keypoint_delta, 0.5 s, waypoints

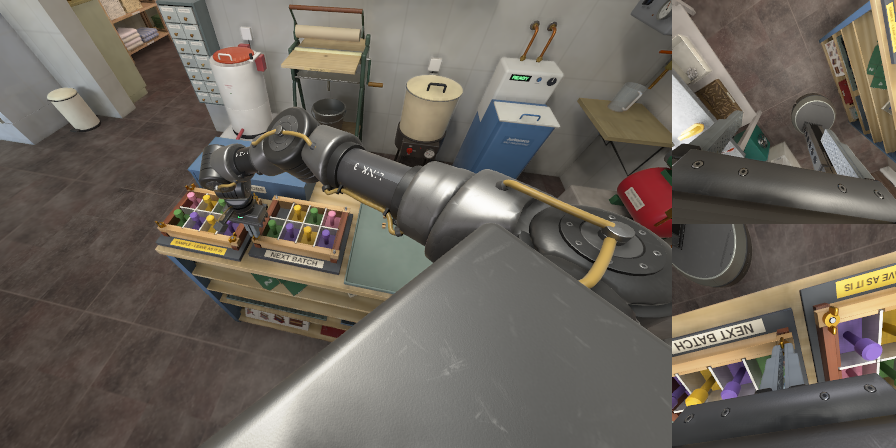R -257 652 462, 0 100 0, -97 0 24, 4. L -603 248 -64, 0 100 0, 81 0 59, 110. Base. Head -36 53. Camera 1607, 0 80 61, 100 0 0

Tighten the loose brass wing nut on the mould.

R501500500492500494507500506 L500500500 B500500500
